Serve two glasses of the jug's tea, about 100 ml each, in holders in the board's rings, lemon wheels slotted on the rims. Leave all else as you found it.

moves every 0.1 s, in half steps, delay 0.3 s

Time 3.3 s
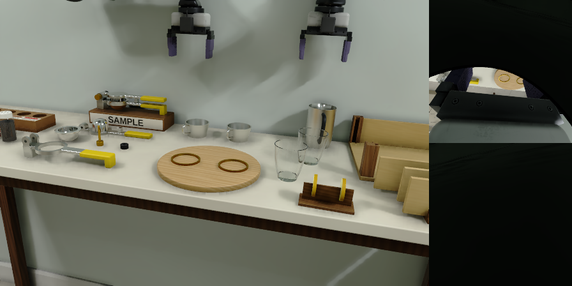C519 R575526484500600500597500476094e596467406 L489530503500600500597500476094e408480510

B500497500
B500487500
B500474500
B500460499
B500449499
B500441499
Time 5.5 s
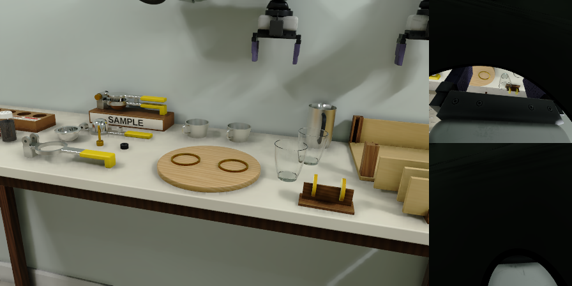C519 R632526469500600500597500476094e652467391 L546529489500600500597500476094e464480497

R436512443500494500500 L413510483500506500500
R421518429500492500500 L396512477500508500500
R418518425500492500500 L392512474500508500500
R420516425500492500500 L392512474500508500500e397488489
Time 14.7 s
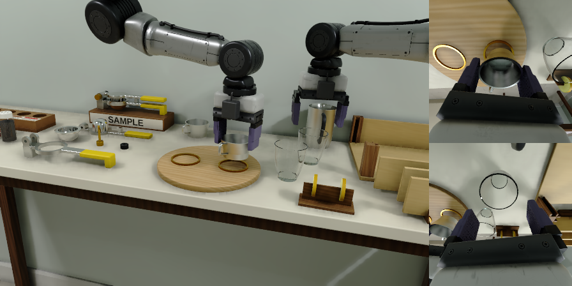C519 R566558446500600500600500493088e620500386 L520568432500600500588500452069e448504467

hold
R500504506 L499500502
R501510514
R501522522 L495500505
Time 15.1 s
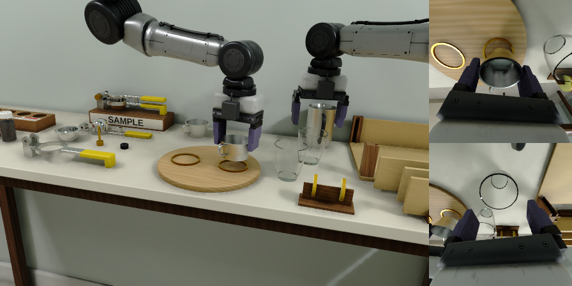C519 R566558446499600500600501493088e620500386 L520568432500600500588500452069e448504467

R502532526 L495500505
R500538518 L495504503
R500536508500500500475 L498510500
R500526500 L500522500
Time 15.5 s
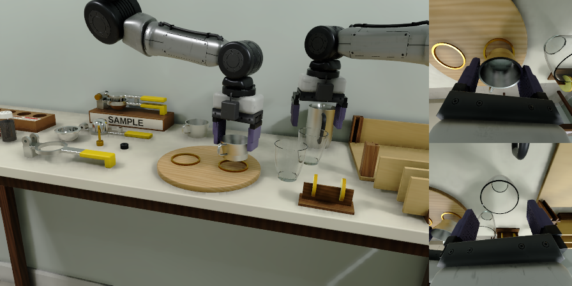C519 R566561449499600500600501494088e619501387 L519568433500600500588500452069e447504467

R500516500 L500530500
L500526500
L500516498500500500519
hold
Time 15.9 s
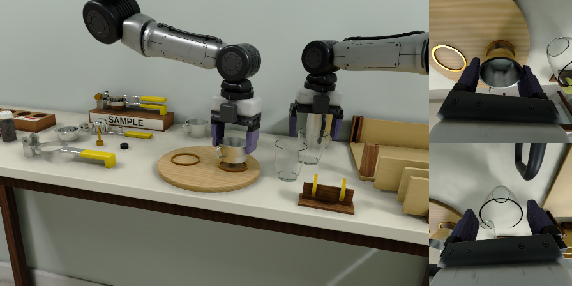C519 R566568451499600500600501493088e616503389 L519570433500600500588500452069e447504467

hold
hold
hold
hold
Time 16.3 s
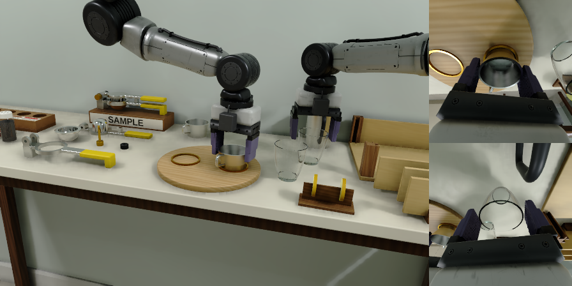C519 R566569451499600500600501493077e616503389 L519574433500600500588500452069e447505465

R500500500500500500494
hold
hold
hold
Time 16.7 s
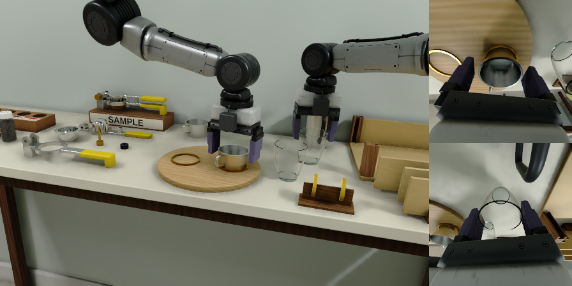C519 R566569451499600500600501493069e616503389 L519574433500600500588500452088e447505465

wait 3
R500492500 L500486500
R500478500 L500470502e498494515
R500452500 L498456509e493488522
R500430500 L493452520500498500500e485484524
R493416498 L479468549500496500500e468478531
R480418493 L468490576500494500500e456472538
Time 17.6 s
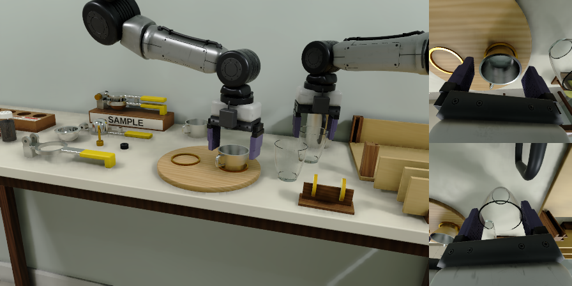C519 R566567451499600500600501493069e617503389 L519571433500600499588500452088e447505467

R455434484 L458500597500492500500e449464542
R432456476 L458500603500490500500e448460540
R418480469 L456502604500490500500e449458535
R414494468 L456504604500490500500e454460532
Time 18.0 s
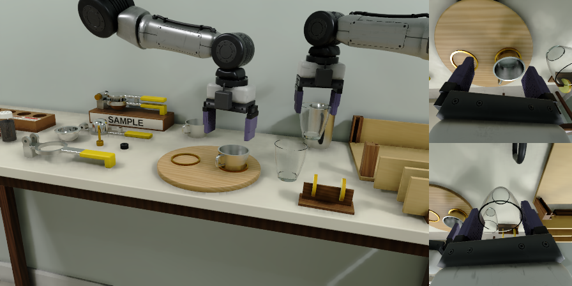C519 R565550450499600500600501493069e619501389 L515565442500600500589500454088e441500473

R414500468 L456506604500492500500e458460529
R416500468 L458508603500492500500e463464526
R415500466 L459510599500492500500e470466522
R415502466 L463508590502492500500
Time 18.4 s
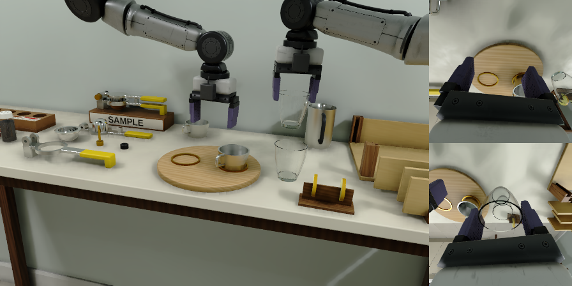C519 R549544445500600500600500493069e609507390 L506565464500600499592500461088e430491481

R418514469 L474506562502494500500
R425526471 L486504534500496500500
R449534478
R472532488e485504500 L499500502
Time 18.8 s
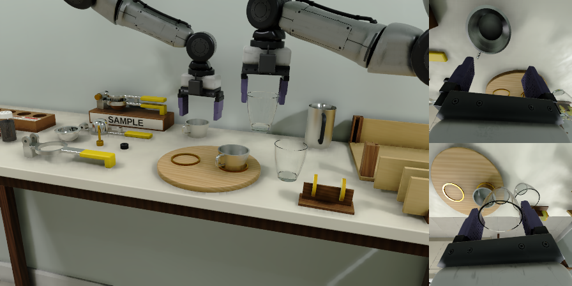C519 R531545438500600500600500493069e595512389 L497567485500600499594500467088e424484486

R491518496
R498506500
R500500500
hold
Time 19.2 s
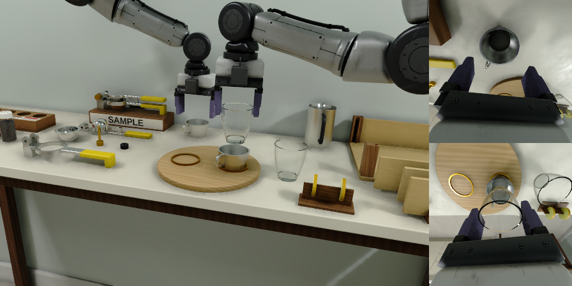C519 R519551433500600500600500493069e586513387 L495567490500600499595499468088e423483486

hold
R500504500 L501504506
R500510498 L501510514
R500524498 L500522525
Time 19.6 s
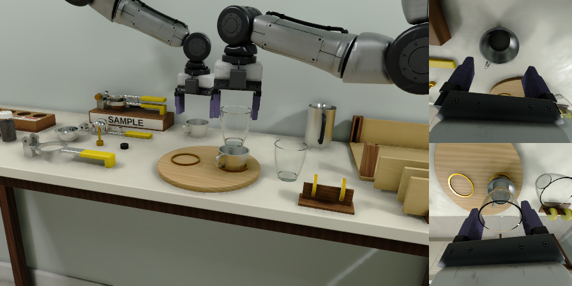C519 R519552433499600500600501493069e586514388 L495567490500600499595500468088e422483486

R501538498 L500534531
R500544500 L500540523
R500540500 L500538510500500500474
R500528500 L499526502
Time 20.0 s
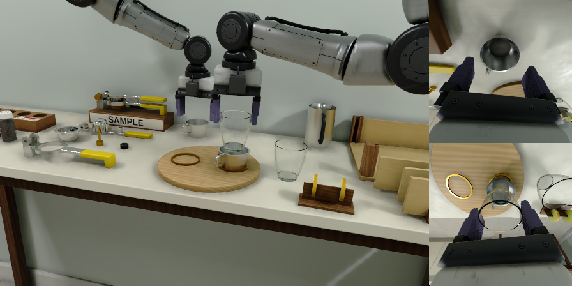C519 R518556433499600500600501493069e586513387 L495571494500600499595500468088e424484486

R500516500500500500519 L500514500
R500508500
L500502500
hold
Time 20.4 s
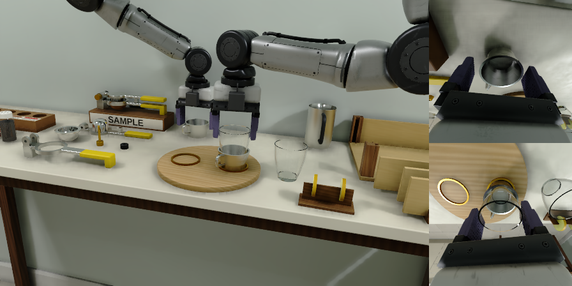C519 R518563433499600500600501493069e586513387 L495577496500600499595500468088e427486486

hold
hold
L500500500500500500491
hold
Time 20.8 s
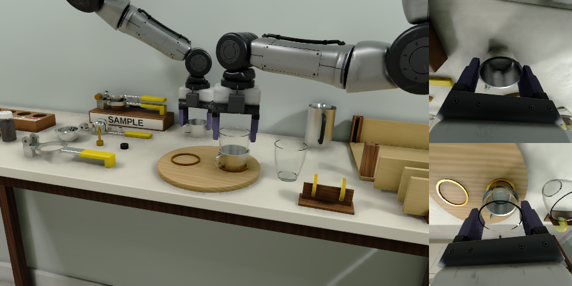C519 R518564433500600500600500493069e586513387 L495578496500600499595499468070e428487485

hold
hold
hold
hold
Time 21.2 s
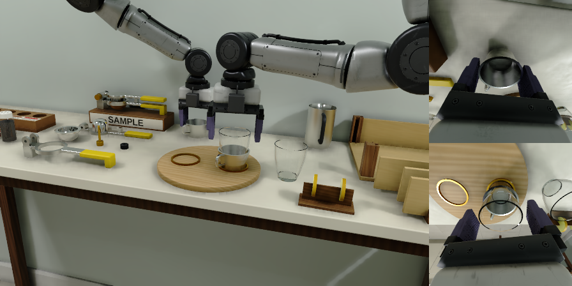C519 R518564433500600500600500493088e586513387 L495578496500600499595499468070e428487485

R500484500 L500486500
R502466500 L500470498e488484511
R510460498 L498454484e480480511
R523464492 L499452461
R551478481e551486483 L496468427
R579492470e580476472 L496488402
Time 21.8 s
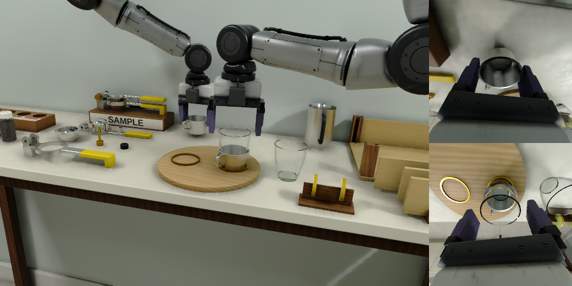C519 R519559433499600500600501493088e586513386 L495574495500600500595499468070e426485486

R600502465e596464462 L495500390
R600506465e595458460 L495502388
R583510471 L493500388
R561514479 L493500388
